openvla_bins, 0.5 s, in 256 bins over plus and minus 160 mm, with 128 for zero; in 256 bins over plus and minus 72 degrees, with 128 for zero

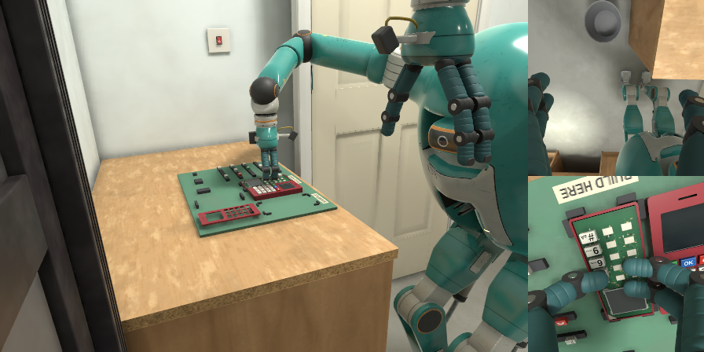R 12 6 967, 5 94 33, 15 32 -93, 13, tips 0 -16 129, 12 14 131, -12 14 130. L 203 -50 443, 5 94 34, -31 -31 90, 126, tips 0 75 145, 12 -74 147, -12 -74 147. Base. Camera 354, -5 -94 -33

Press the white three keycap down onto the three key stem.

128 137 133 128 128 128 28 128 128 129 128 128 128 128 128 128 128 128 128 128 128 128 255 128 128 128 128 128 128 128 128 128 128 128 128
